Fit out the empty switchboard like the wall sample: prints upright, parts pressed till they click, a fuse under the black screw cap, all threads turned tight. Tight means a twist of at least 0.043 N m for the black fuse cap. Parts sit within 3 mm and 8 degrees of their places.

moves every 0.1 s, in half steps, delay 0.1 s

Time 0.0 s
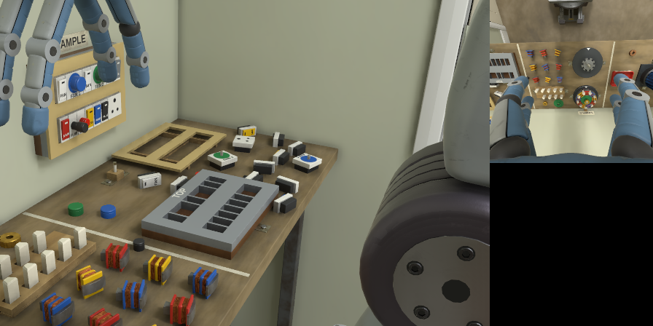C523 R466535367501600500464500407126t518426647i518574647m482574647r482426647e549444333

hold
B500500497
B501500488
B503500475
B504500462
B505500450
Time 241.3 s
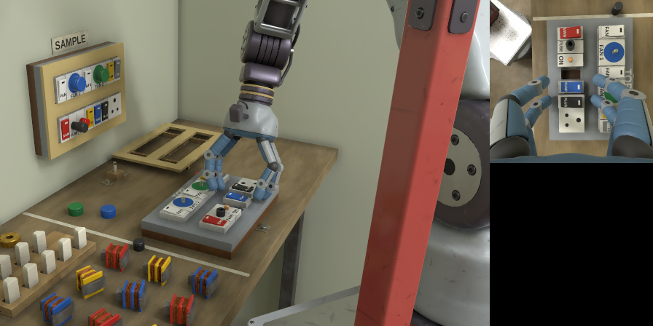C523 R504606467487592462407501536065t518459646i518541646m482541647r482459646e535471442

R502482498510502503500t500510500i500490500m500490500r500510500
R502482500510502503500t500511500i500489500m500489500r500511500
R500482500510500503500t500511500i500488500m500488500r500512500
R500484498508500503500t500511500i500488500m500488500r500512500
R500490500t500510500i500489500m500489500r500511500
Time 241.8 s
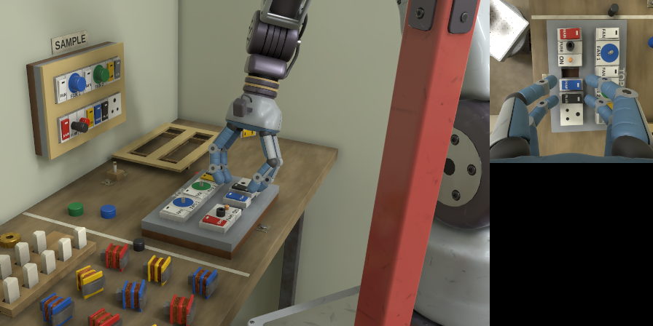C523 R504602467483594470407495537038t518473647i518528647m482528647r482472647e538466437

R502496500502500502500t500510497i500486496m500485496r500514496
Rt500501500i500499500m500499500r500501500
Rt500500501i500500501m500500501r500500501
Rt500508497i500487495m500487495r500513495
Rt500523489i500468483m500467482r500532483
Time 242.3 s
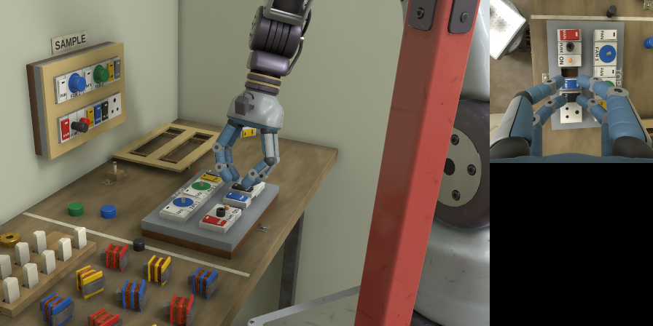C523 R504600467482594472407493536018t518483646i518517646m482517646r482483646e538464435

Rt500502500i500498500m500497500r500502500
Rt500491504i500512506m500511505r500489505
Rt500491504i500513506m500512505
Rm500508502
R500508500
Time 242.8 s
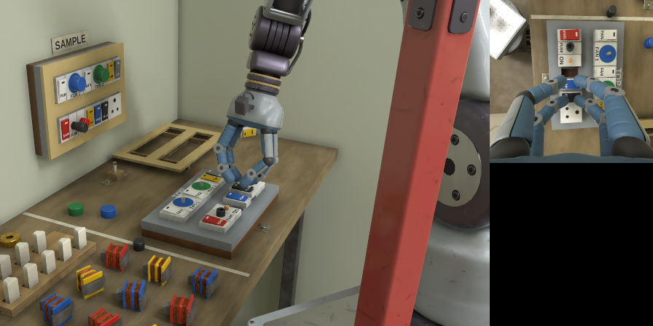C523 R504600467482594472407493536012t518485646i518514646m482513646r482486646e538464435

R500518500i500501500
R498524498
R498526496
R498534496
R498540494
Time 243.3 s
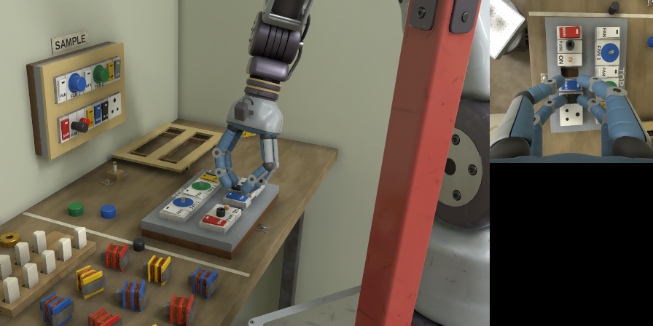C523 R504603467482595473407493536017t518483647i518517647m482517645r482483645e538466436

R498534496r500500502
Rm500500503r500500503
Rm500500504
Rr500500504
R498530498m500501505r500500504
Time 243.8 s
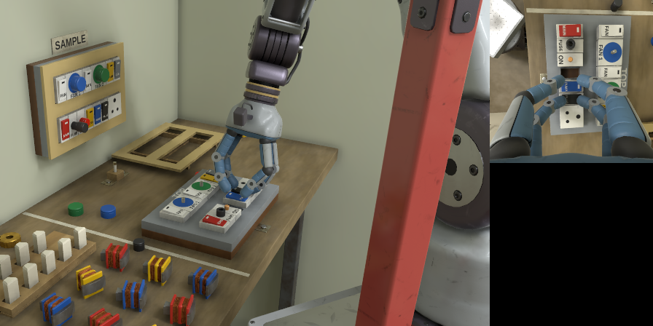C523 R504604467482595474407493536017t518483647i518517647m482516644r482483644e537466436

R498520498r500500504
R498506502r500500504
R501488510494502500500m500502504
R500470524496504500500t500499500i500501500m500504503r500498502
R500470558500508498500t500496500i500505500m500507501r500495500
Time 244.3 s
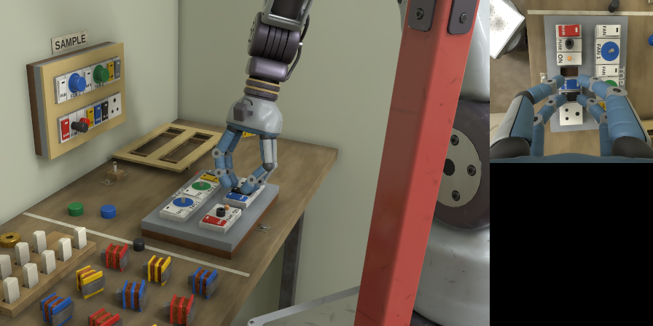C523 R504602468482595473407493537017t518483647i518517647m482517649r482483649e538466436

R501484592504512496500t500492500i500508500m500508498r500492498
R500502616506514494500t500493500i500508500m500507497
R499504622508516493500m500504498
R499508626510518493500m500502499
R499506626511520491500
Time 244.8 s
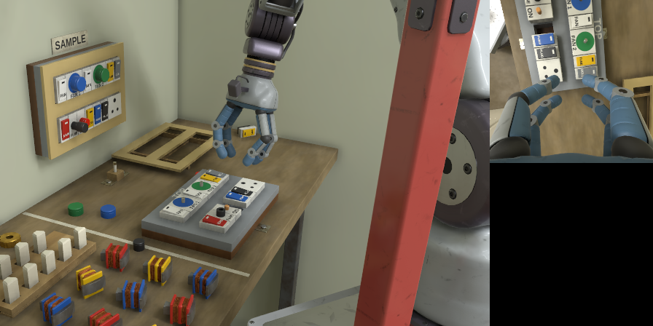C523 R503600494484596479412496548034t518475647i518525647m482525647r482476647e538471444

R499508624511520491500
R499508624511522491500
R499508626511522491500
R497508627513522489500
R497510627513524489500
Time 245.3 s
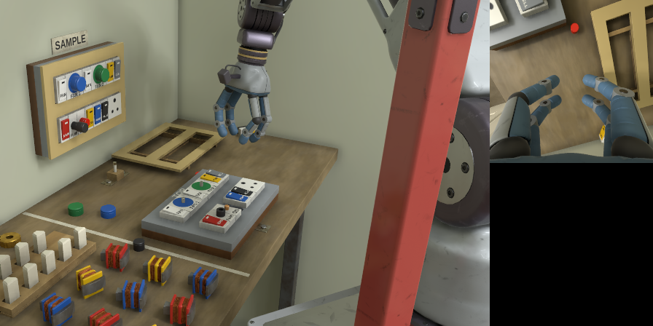C523 R503602527489599490422498563035t518475647i518526647m482526647r482475647e536486458

R497510627513526491500
R499510626513526491500
R498508618515524491500
R498510590512520493500
R498510558508514495500
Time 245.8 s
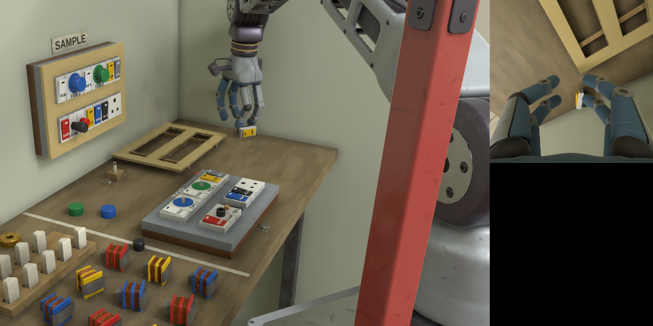C523 R502604559497600503438496578035t518475647i518526647m482526647r482475647e533510471

R498508528506506498500
hold
hold
R500500500
R500502502i500499500
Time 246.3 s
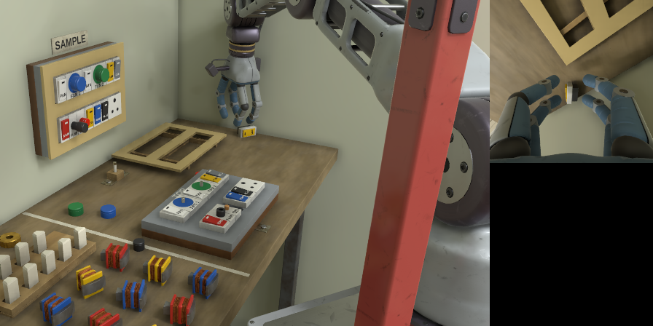C523 R502605564499600506441494581035t518475647i518526647m482526647r482475647e532520474

R498516504
R498532504
R498540502
R500536500t500502500i500498500m500498500r500503500
R500526500t500506500i500494500m500495500r500506500
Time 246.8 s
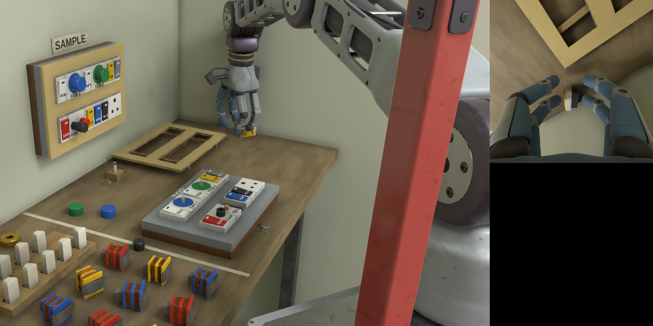C523 R501612565499600506441494581034t518475647i518525647m482526647r482475647e532523475

R500516500m500495500
Rt500501499i500498499m500498499r500502499
Rt500508497i500489496m500488496r500512496
Rt500514495i500480492m500479492r500522491
R500498500t500520491i500472486m500470486r500531485
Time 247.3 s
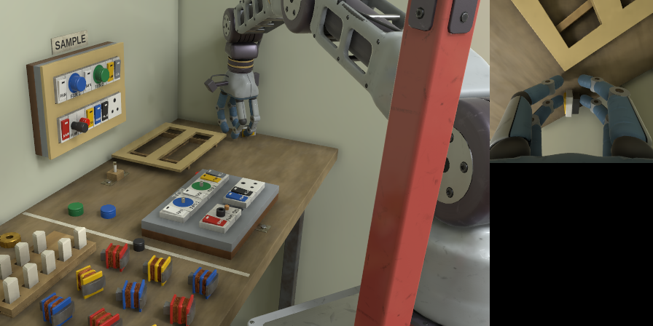C523 R501614565499600506441494581015t518484645i518515645m482520646r482481646e532525475

R500482500i500479489m500469486r500531485
R500464500t500489505i500515507m500499501r500500501
R500452500t500488505i500516507m500499501r500499501
R500456500m500498501
R500470500t500497501
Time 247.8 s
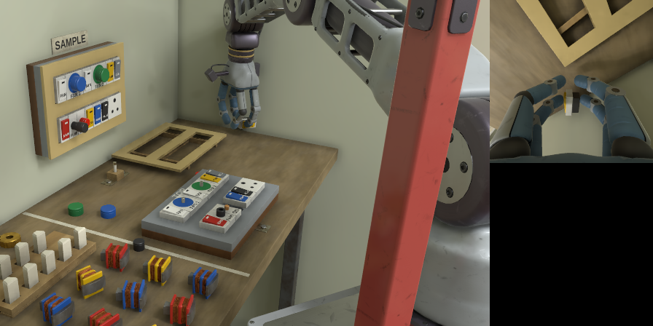C523 R501607565499600506441494580016t518483646i518515646m482521647r482479647e532522475

Rm500496499r500502499
Rm500496499r500503499
Rm500496499
R500500496500502500500m500496499r500504499
R494502478498516498500
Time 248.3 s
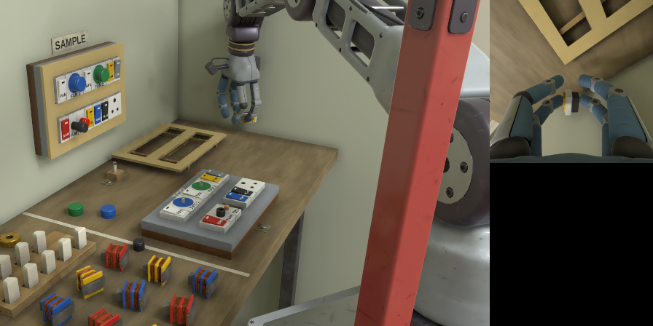C523 R501605565499600506441494581021t518482646i518519646m482520647r482479647e532520474

R489504455498532494500m500495499r500505499
R483508425499554488500
R479510403501568486500m500495498r500506498
R478512395503572486500
R481518405503564486500m500495498
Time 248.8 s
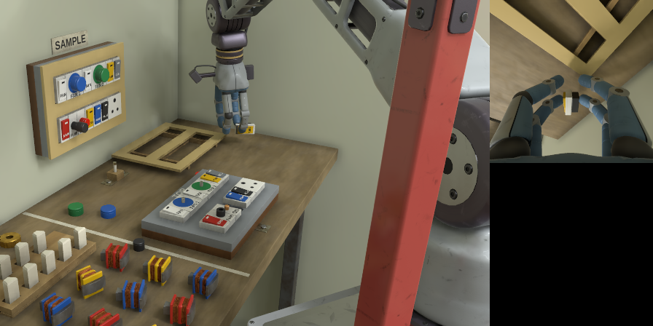C523 R498607548509599505478497598021t518482646i518519646m482520647r482479647e528507467

R487532435503544490500r500506498
R494544466502524496500m500494498r500507498
R499538488500510498500
R500524496t500498500i500502500m500496498r500505498
R500510500500500500500t500494500i500505500m500500498r500501498
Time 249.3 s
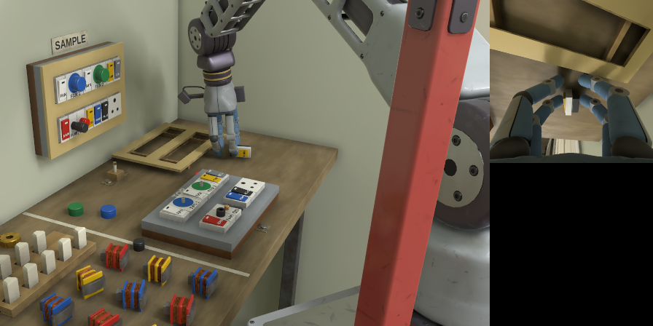C523 R497615536517599503506496600021t518482646i518519646m482520647r482480647e522502462

Rt500491500i500508500m500504498r500496498
Rt500488500i500511500m500509499r500491499
R500504500t500488500m500510500r500490500
Rt500489500m500508501r500492501
hold
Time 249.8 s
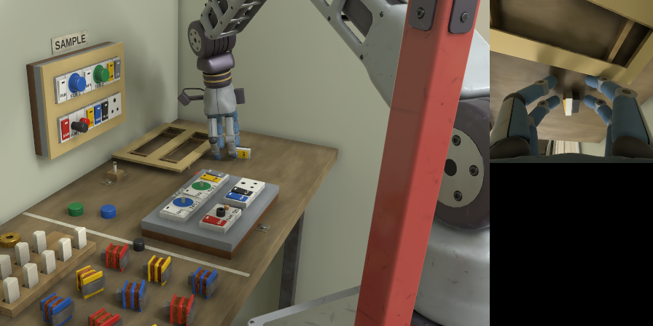C523 R497615536516599503506496600044t518470646i518530647m482529645r482471645e522503463

Rt500494501m500501501r500498501
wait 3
Rt500498501
Rt500498502
hold
Rt500499501
Rt500499501
hold
R500504500t500499501
R500498500
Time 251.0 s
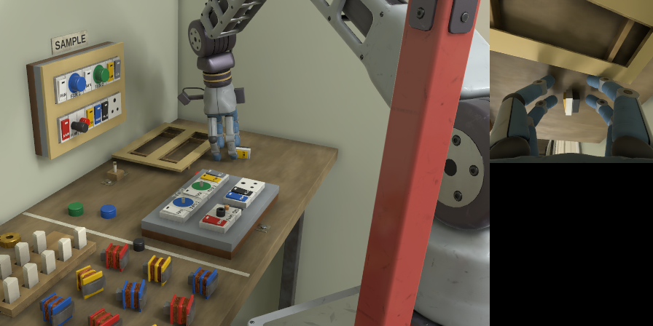C523 R497615536516599503506496600048t518467647i518531647m482531646r482468646e522503463

R502490500t500499500
R502472498500492500500t500501500
R502458496498480502500t500500499i500502500m500502500r500499500
R503462492496454502500t500499499i500503500m500503500r500498500
R507478485492430505500
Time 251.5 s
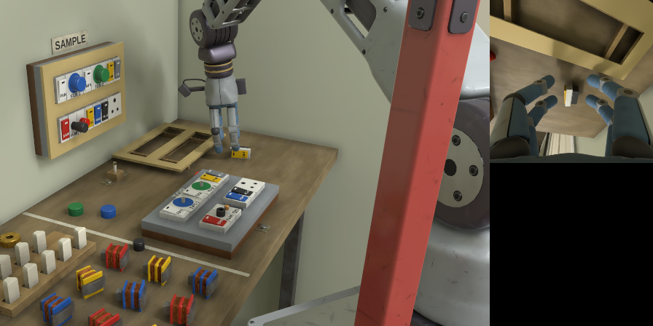C523 R497609535515599504496497600049t518467647i518532647m482532646r482468646e523499461

R511486483492412505500
R513488483492406505500
R515490483494404504500
R517492485496404502500
R519494487498406502500
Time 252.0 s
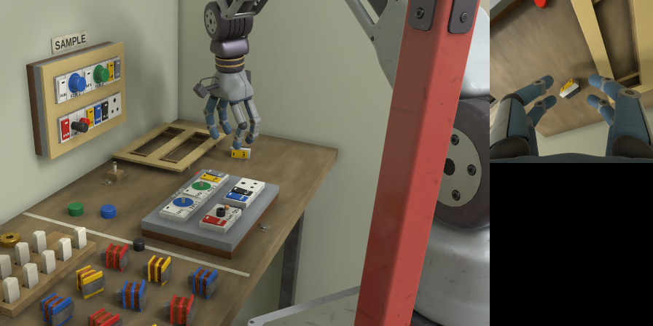C523 R500606531507600506426501567052t518466647i518534646m482534646r482466646e528490457

R517496489500412500500
R516498493500434500500
R508502495500460500500
R504504500500482500500
hold
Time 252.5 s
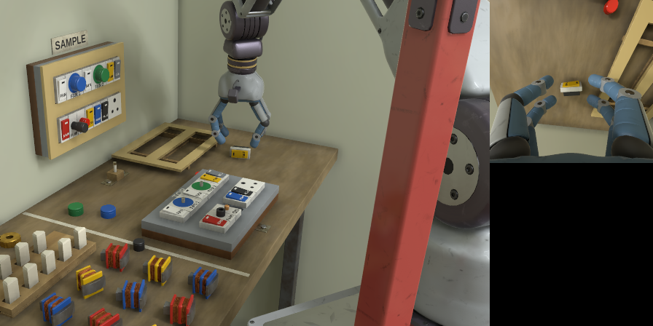C523 R503605529502600508401500515052t518466647i518534646m482534646r482466646e532485455

hold
R500500500500500500500
R500504500
R502518498500498500500
R504534498500496500500
R504540498
R502538500t500502500i500498500m500499500r500501500
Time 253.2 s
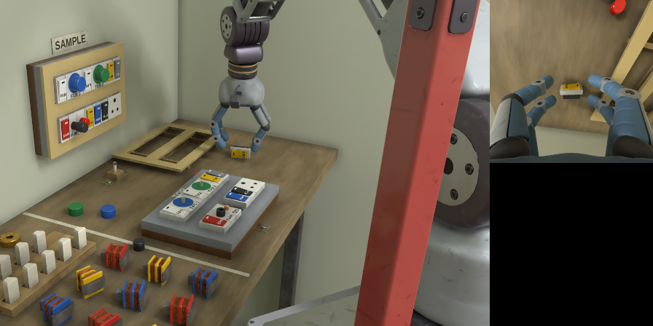C523 R504609529501600509401500512052t518466647i518534646m482534646r482466646e532487456

R500526500t500505500i500495500m500495500r500505500
R500518500t500505500
R500508500t500501500i500499500m500499500r500501500
Rt500510498i500486497m500486497r500514497
Rt500519494i500472491m500473491r500527491
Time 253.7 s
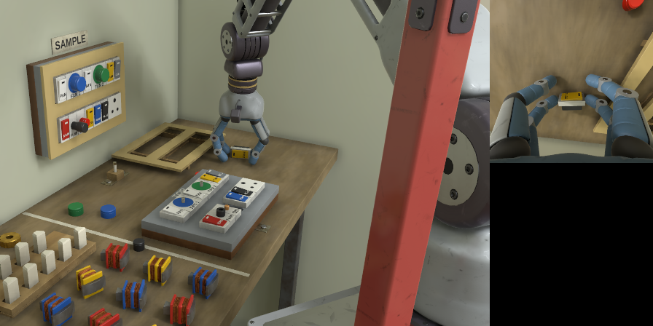C523 R504615529501600509401500512044t518470647i518530647m482530646r482470646e531490458

Rt500523492i500468487m500467487r500533487
R500496500t500492502i500511503m500501501r500499501
R500480500
R500462498498500500500
R503452490486500497500i500509502
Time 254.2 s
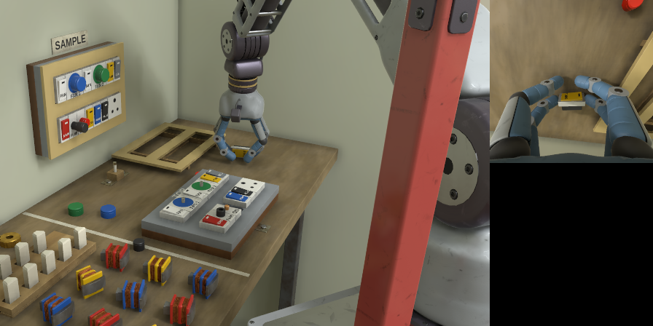C523 R504614529501600509401500512026t518477645i518519645m482529647r482471647e531489458

R510454477470502494500m500499500
R519470461451502493500
R524486446435502495500m500498500
R528500442428500499500r500501499
R528500442426498503500
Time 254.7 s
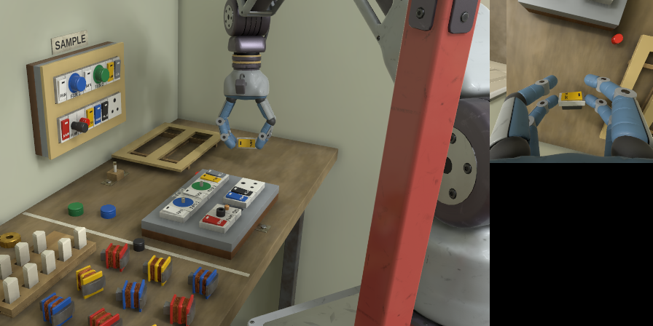C523 R508605520506597477401509512040t518472646i518528647m482530647r482470647e533492461

R530502442424498509500m500498499r500502499
R530506442425498515500
R532510446431498519500m500497499
R529514454439496518500
R518518469459498513500
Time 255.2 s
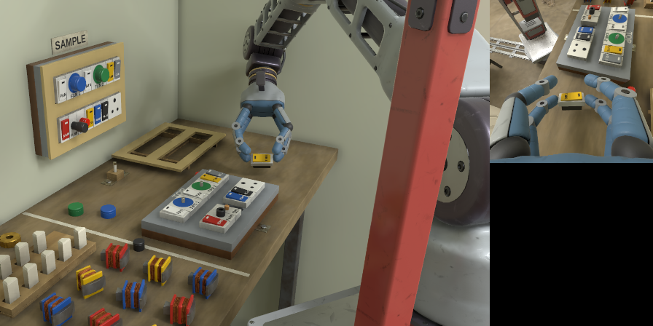C523 R515604505500565424400506505040t518472646i518528647m482529647r482470646e537515474

R509522483478498508500r500503500
R503514492492500503500
R502508498496500500500
hold
hold
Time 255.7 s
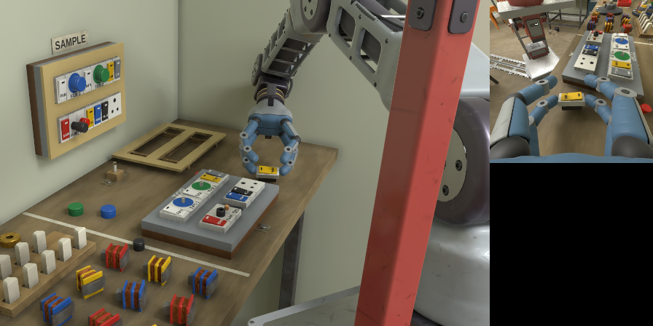C523 R518607500498548413400500503040t518472646i518528647m482529647r482471647e539525478

Rr500503499
Rm500497499r500504499
R500508502
R500516502m500496499
R500516504m500496500
